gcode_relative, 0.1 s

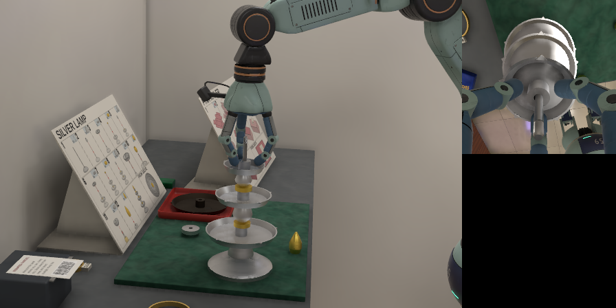R 521 161 248, 1 1 -100, -66 -75 -1, 36, tips 0 -26 147, 22 13 146, -23 13 146. Base. Camera 406 1402 601, 11 -96 -27, -99 -12 4

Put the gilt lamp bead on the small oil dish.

G91 G1 X0.0 Y0.0 Z0.0 A0.0 B0.0 C0.0 S47.1
M100 (thumb) 0.0 -8.7 0.3
M100 (index) 6.8 3.6 -0.1
M100 (middle) -7.3 3.7 -0.1
